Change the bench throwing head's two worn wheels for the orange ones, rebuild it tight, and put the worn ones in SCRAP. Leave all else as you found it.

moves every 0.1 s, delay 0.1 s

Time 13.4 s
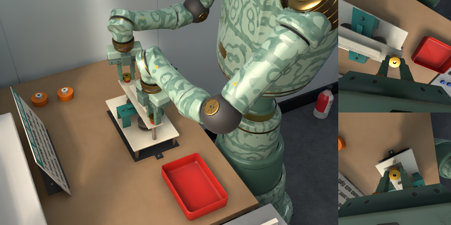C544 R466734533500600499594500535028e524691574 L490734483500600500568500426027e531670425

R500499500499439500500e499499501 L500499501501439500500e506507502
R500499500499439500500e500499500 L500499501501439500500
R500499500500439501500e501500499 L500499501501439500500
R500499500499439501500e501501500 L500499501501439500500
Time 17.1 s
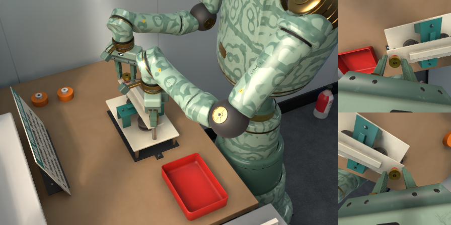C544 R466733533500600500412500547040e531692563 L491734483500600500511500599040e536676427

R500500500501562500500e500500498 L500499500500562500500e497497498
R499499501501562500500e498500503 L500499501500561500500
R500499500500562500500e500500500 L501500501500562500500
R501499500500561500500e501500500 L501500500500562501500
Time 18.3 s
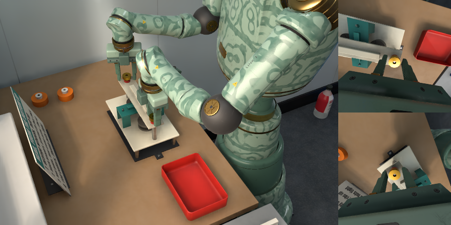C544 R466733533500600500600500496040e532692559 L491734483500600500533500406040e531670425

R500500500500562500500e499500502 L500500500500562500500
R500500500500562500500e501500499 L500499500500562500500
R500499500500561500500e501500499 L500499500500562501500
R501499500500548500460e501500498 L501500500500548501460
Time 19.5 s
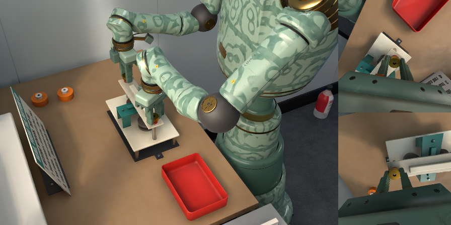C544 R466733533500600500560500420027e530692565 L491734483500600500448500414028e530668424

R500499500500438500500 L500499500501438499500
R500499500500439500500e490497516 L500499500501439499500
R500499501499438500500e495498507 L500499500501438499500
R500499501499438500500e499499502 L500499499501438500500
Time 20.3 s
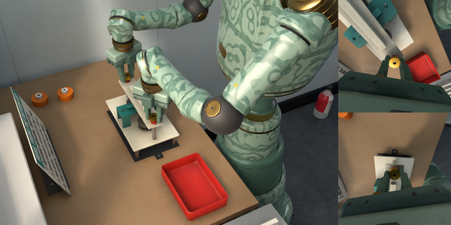C544 R466733533501600500565499576027e524691575 L491734484500600500595500469027e532672425

R499499500499438500500e500500500 L501499499500438499500
R499499500499438500500e500500501 L501499499500438499500
R499499500499438500500e500500501 L501499499501438499500
R499499500499438500500e500500500 L501499499501438499500
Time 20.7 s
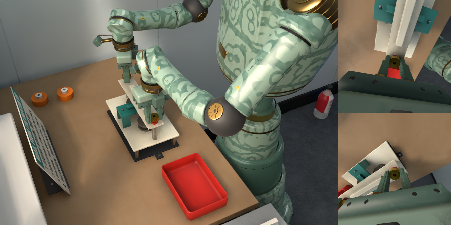C544 R466733533500600501480499598027e524691575 L490734484500600500584500555027e534674426

R499499499499439500500e501500500 L501499499501439499500
R499499499499439500500e501500500 L501499499501438499500
R499499499498438500500e500500500 L501499499501438499500
R499499499499451500500e499500501 L501499500501452499500
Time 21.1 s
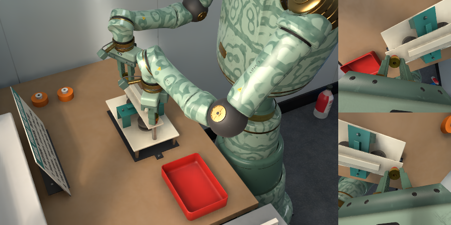C544 R466733534500600501411499546027e524691575 L490734483499600499509501600027e536676427

R499499499499475500500 L501499500501475499500
hold
hold
hold
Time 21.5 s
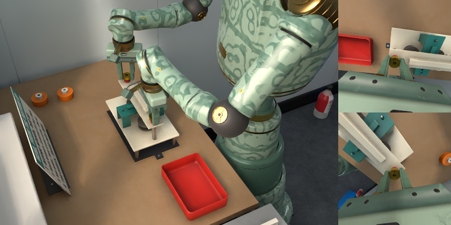C544 R466733534499600501400499503027e523691576 L490734483500600499465501594027e537677428

R500499499499501500513 L501499500501501500513
hold
hold
R500500500500500500500
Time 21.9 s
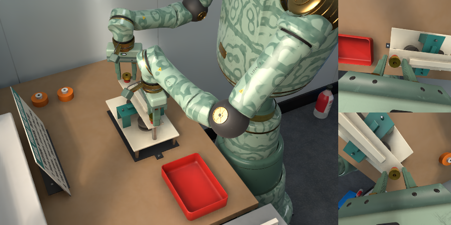C544 R466733533499600500400499503040e523691576 L490734483500600499466500594040e537677428

R500500500500513500500 L500500500500513500500
R500500500500537500500 L500500500500537499500e498498500
R501500500500555500500 L500500500500555499500
R501500500500562500500 L500500500500561500500
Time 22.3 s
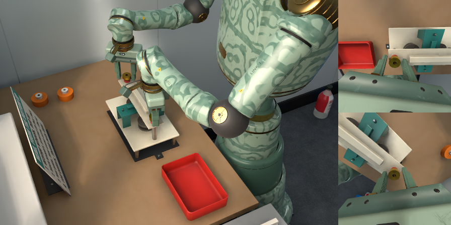C544 R465733533499600500404499526040e525691573 L490734483500600500489500599040e537676428

R501499500501562500500 L501500500499561501500
R501500500501561499500e512500472 L501499500500562501500
R501500500501561500500e508499481 L500499500500562501500
R501500500501562500500e504499491 L500500500500562500500
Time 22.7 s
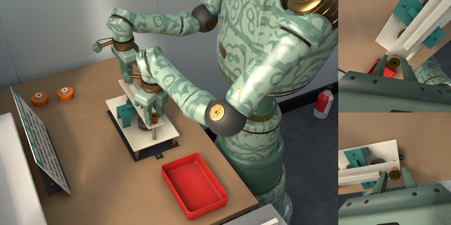C544 R466733533500600500460500592040e531692561 L490734483500600499570500571040e535674427

R500499500501562500500e500500499 L500500500499562501500
R500500500501562500500e499500500 L500500500499562501500
R500500500501561500500e500500500 L500499501500562500500
R501500500500561500500e500500501 L500499500500562500500
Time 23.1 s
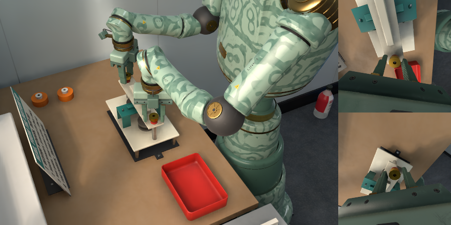C544 R466733533500600500547499588040e532692559 L490734483499600499599501489040e533672425

R501499500500562500500e499500503 L501500500500561501500
R500499500500562500500e500500500 L501500500500561501500
R500499500500562500500e500500499 L500499500500562500500
R500500500500561499500e500500500 L500499500500562500500
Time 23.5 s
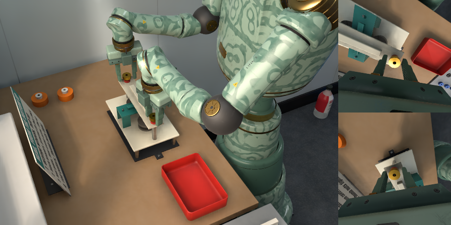C544 R466733533500600500598500518040e532692559 L491734483499600500554500416040e532670424

R500500500501562499500e499500502 L500500500500562501500
R500500500501562500500e500500501 L501500500500562501500
R501500500501562500500e501500499 L500499500500562501500
R501499500500561500500e501500499 L500499500500561501500
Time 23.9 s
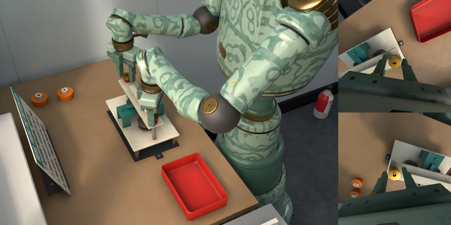C544 R466733533500600500575500434040e532692559 L490734483500600501467500406040e530668424

R500499500500548500460e500500501 L501500500500548500460
R500500500500525500500 L501500501500525500500
hold
hold
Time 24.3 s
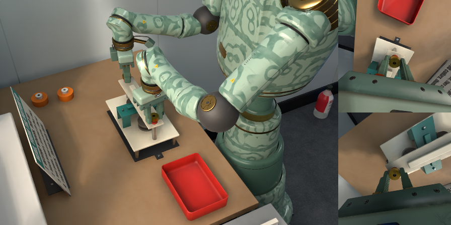C544 R466733533500600500519500402029e532692559 L491734483500600501416500446029e529667423

R501500500500486500500 L500499500500486500500
R500500500499462500500e491501520 L500499500500463500500
R500500500499445500500 L500499500500445500500
R500499500499439500500e484498531 L500499501500439500500
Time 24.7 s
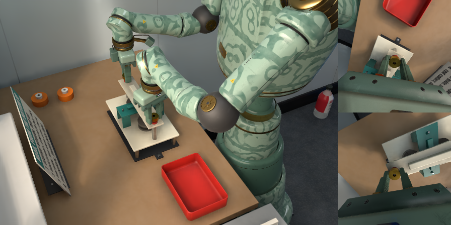C544 R466733533500600500541500409029e531692562 L491734483500600501431500428029e530667423

R500499500500438500500 L500499500500438499500
R500499500500438500500 L500499500501438499500
R500499500500439500500e492497512 L499499500501438500500e505506503
R500499500500438500500e496498506 L499499500500438500500
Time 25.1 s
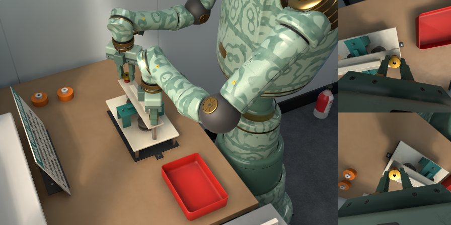C544 R466733533500600500597500475029e525691574 L491734483500600500513500401029e531669424

R500499500500438500500e498499503 L499499500501438500500
R500499500499438500500e498499502 L500499500501438500500
R500499500499439500500e499500501 L500499499500438500500
R500499500500439500500e500500500 L500499499500438500500
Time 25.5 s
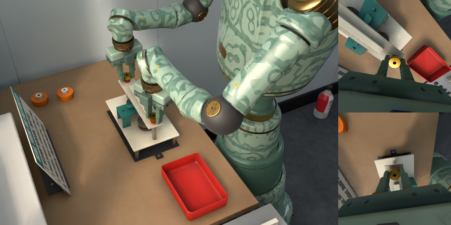C544 R466733533500600500580500561029e524691575 L491734484499600500586500449029e532671425

R500499500500438500500e502501498 L500499499501439500500
R500499500499438500500e502501498 L500499499501439499500
R500499500499438500500e501501499 L500499499500438499500
R500499500499439500500e501500500 L500499499500438499500
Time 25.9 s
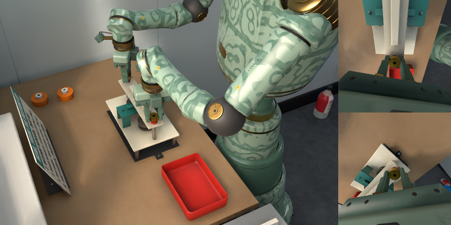C544 R466733533500600501502499600029e524691575 L490734484500600500594500535029e534674426

R500499500499438500500e501500501 L500499499500438499500
R500499500499438500500e501500501 L500499499500438499500
R500499500499438500500e500500501 L500499500501438500500
R500499500499438500500e500500501 L500499500501438500500
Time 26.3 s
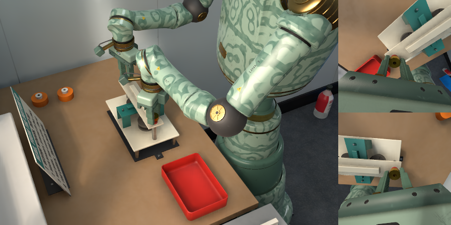C544 R466733533500600501423499564029e524691575 L490734483501600499531501595029e535675428

R500499500499438500500e500500501 L500499500501438500500
R500499500499438500500e500500501 L500499500501438500500
R500499500500439500500e499500501 L500499500501439500500
R500499500500438500500e496498506 L500499500501438500500
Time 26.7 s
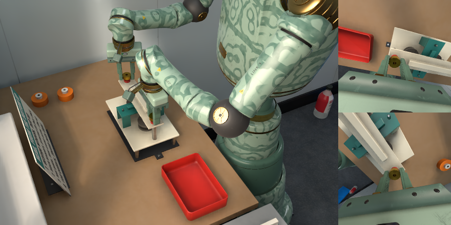C544 R466733533499600500402499480029e524691575 L490734483501600499445501584029e537678429

R500499500500452500500 L500499500501452500500
R500499500500475500500 L500499500501475500500
hold
hold
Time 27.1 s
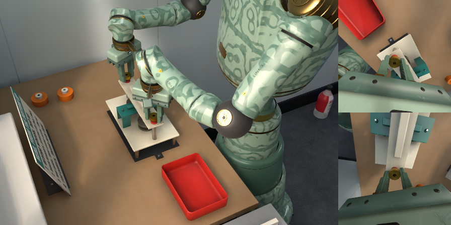C544 R466733533500600500435500424029e522690578 L491734483501600500405501532029e539680430

R500499500500500500512 L500499500500500500511
hold
hold
hold
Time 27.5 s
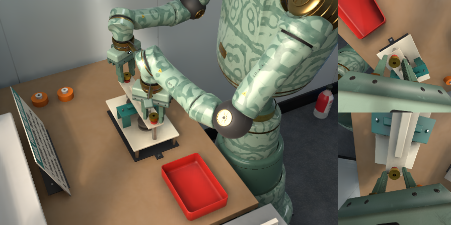C544 R466733533500600500436500424041e522690578 L490734483501600500405501531040e539680430

R501500500500505500500 L501500500500504500500
R501500500500525500500 L501500500500525501500
R500500499500547500500 L501499500500548501500
R500500499500559500500 L500499500500559501500
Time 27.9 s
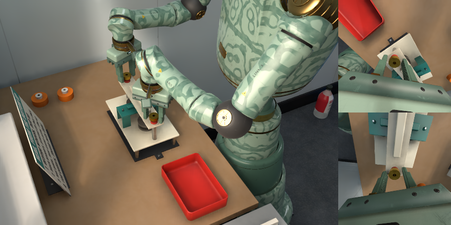C544 R466733534500600500425500434041e523690577 L491734483500600501410500545040e539679430

R501500500500561500500 L501500501500561500500
R501500500500562500500 L500500500500562500500
R501500500501562500500 L501500500500562500500
R500500500501561500500e509499477 L500499500500562501500
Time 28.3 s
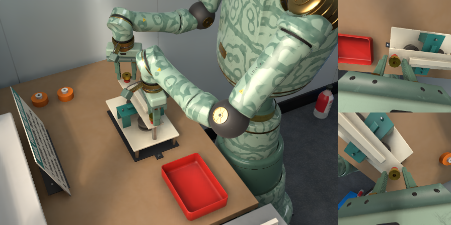C544 R466733533500600499401500515041e530692565 L491734484501600500477500597040e537676428

R500500500501561500500e504499488 L501499500500562501500
R500500501501561500500e501500496 L500500500500562501500
R501500500501561500500e500500501 L500500500499561500500
R501499500501562500500e499500501 L501500500499562500500
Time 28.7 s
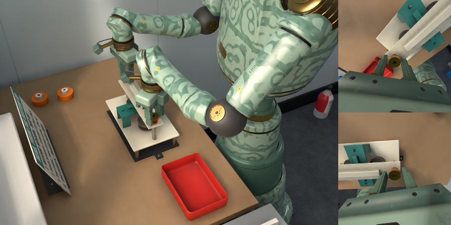C544 R466733533500600500450500587041e532692559 L491734483500600500562500578040e535674426

R500499500500562500500e500500499 L500499500500562501500
R500499500500562500500e499500500 L500500500500562501500
R500500500501562500500e500500500 L500499500500562500500
R500500500501561500500e500499499 L500499500500561500500
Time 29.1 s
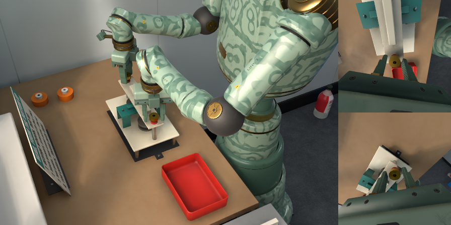C544 R466733533500600500537500593041e532692559 L491734483500600500600500500040e533672425

R501500500500561500500e500500501 L500500500500562501500
R501499500500561500500e499500503 L501500500500562501500
R501500500500562500500e500500500 L501499500499561501500
R500499500500562500500e499500499 L500499500499561501500
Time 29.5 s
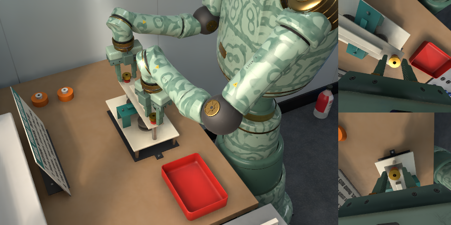C544 R466733533500600500596500529041e532692559 L491734483500600500562500422040e532670425

R500500500500561499500e499500501 L500500500500561500500
R500499500501562499500e498500502 L500500500500562500500
R500500500501558500460e500500498 L500499500500558501460
R500500500500537500500 L501499500500537500500
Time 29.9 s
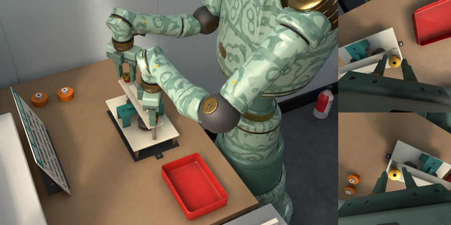C544 R466733533501600500582499443041e532692559 L490734483500600500478499402040e530668424

R501500500500514500500 L501500500500514500500
hold
R501500500500496500500 L500500500500496500500
R500500500500475500500e494501516 L500500500500475500500
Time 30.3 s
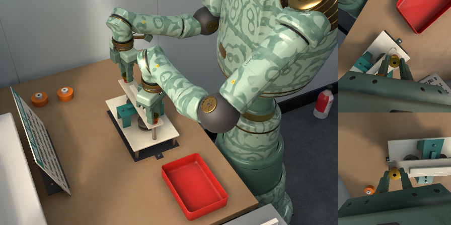C544 R466733533500600500559500419028e532692558 L491734483499600500447499415027e530668424

R500499500500452500500 L500500500500452500500
R500499500499440500500e486499530 L500500500500441499500
R500499500499438500500 L500500500501438499500
R500499500500438500500e484495529 L500500500501438500500
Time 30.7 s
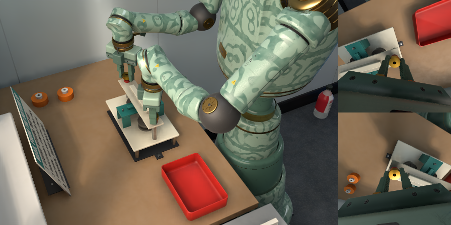C544 R466733533500600500594500465028e529692566 L491734483499600499502499400027e530669424

R500499500500438500500 L500500500501438500500
R500499500500439500500e492497513 L500500500501439499500
R500499500500438500500e498500503 L500500500501438499500e505507502
R500499500499438500500e500500500 L500500499501438500500
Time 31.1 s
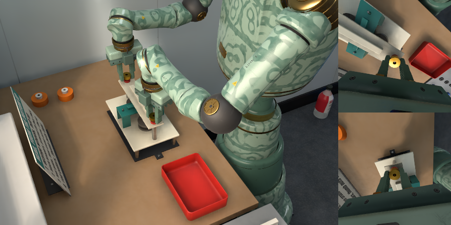C544 R466733533500600500586499551027e523690575 L491734483500600499579499439027e531670425

R499499500499438500500e500500500 L500500499501438500500
R499499500499438500500e500500500 L500500499501438500500
R499499500499438500500e501500500 L501500499501438500500
R499499500499438500500e502500498 L501500500500438499500
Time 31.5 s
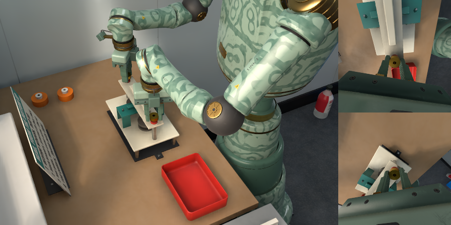C544 R466733533500600501514499599027e523691575 L490734484500600499597500524027e533673426

R499499500499438500500e502501498 L501500500501438499500
R499499500499438500500e501501499 L501500500501438499500
R499499499499438500500e501500500 L501500500501438499500
R499499499499439500500e500500501 L500500500500438499500
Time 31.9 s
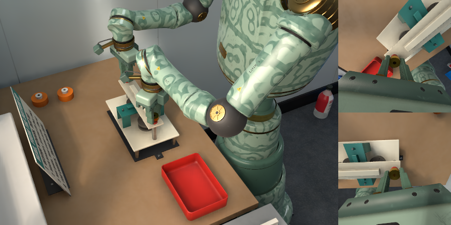C544 R466733534500600501431499572027e524691575 L491733483501600500541500591027e535675427

R500499499499438500500e500500501 L500500500500438499500
R500499499499438500500e500500501 L500500500500438500500
R500499499499438500500e500500500 L501499500500438500500
R500498499499438500500e497498504 L501498500501438500500
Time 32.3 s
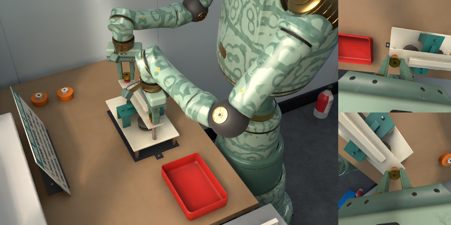C544 R466733533500600500400500491027e524691576 L490733483501600500455500589027e537677428

R500496499499442500500 L500496500501442500500
R500496500500463500500 L500497500500463500500
R500498500500486500500
L500499500500498500500
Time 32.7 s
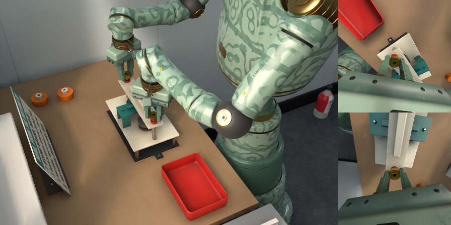C544 R466732533500600500434500425027e521689579 L491733483500600501406500533027e539679429

L500499500
hold
hold
R501484501500502500500 L502484501500502500500
R501473504500508500500 L506473503500508500500
